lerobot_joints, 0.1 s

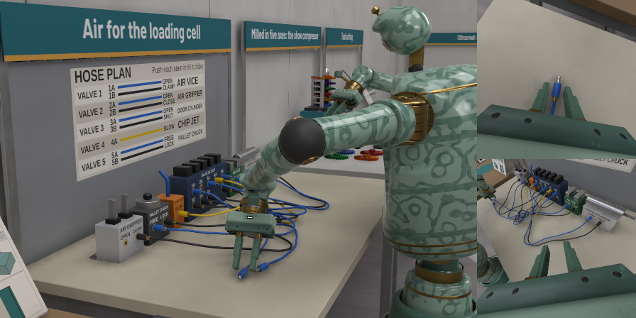R joints 135 101 -110 102 -79 88 -79, 434 -439 267, 44 63 -64, 82 -57 0, 28. L joints 100 65 -121 115 -159 115 116, 395 445 27, -7 58 -81, 99 12 0, 28. Torso joints 275. Base. Camera -104 1609 532, 40 -90 -20, -92 -40 0
{"right_j1.pos": 135.0, "right_j2.pos": 100.7, "right_j3.pos": -110.2, "right_j4.pos": 102.5, "right_j5.pos": -79.2, "right_j6.pos": 87.6, "right_j7.pos": -78.5, "right_grip.pos": 26, "left_j1.pos": 100.0, "left_j2.pos": 64.5, "left_j3.pos": -121.0, "left_j4.pos": 115.3, "left_j5.pos": -159.0, "left_j6.pos": 115.2, "left_j7.pos": 116.3, "left_grip.pos": 26, "t1.pos": 274.7, "forward.pos": 0.0, "left.pos": 0.0, "turn_left.pos": 0.0}

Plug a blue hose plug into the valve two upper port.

{"right_j1.pos": 135.0, "right_j2.pos": 100.7, "right_j3.pos": -110.2, "right_j4.pos": 102.5, "right_j5.pos": -79.2, "right_j6.pos": 87.6, "right_j7.pos": -78.5, "right_grip.pos": 26, "left_j1.pos": 98.2, "left_j2.pos": 64.0, "left_j3.pos": -120.6, "left_j4.pos": 114.3, "left_j5.pos": -159.2, "left_j6.pos": 113.7, "left_j7.pos": 117.6, "left_grip.pos": 26, "t1.pos": 274.7, "forward.pos": 0.2, "left.pos": 0.0, "turn_left.pos": 0.0}
